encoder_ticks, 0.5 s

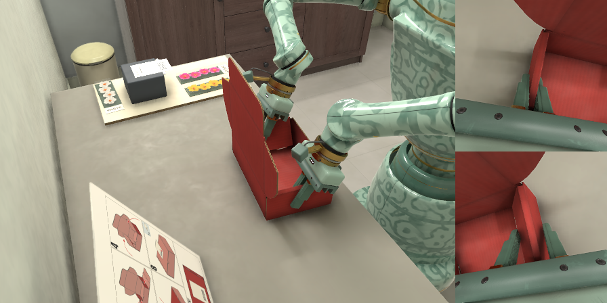R joints 114 24 -106 100 -134 76 71, 614 -59 47, 45 10 -88, -10 -98 -17, 39. L joints 129 31 -129 103 -121 58 59, 631 166 40, 46 -3 -89, -8 -100 0, 8. Torso joints 173. Base. Camera 965 678 703, -26 -71 -66, -93 36 -3
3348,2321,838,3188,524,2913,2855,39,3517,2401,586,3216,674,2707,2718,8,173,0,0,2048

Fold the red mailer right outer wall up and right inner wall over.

3391,2212,762,3115,538,3028,2784,24,3510,2402,587,3205,692,2704,2701,5,173,0,0,2048
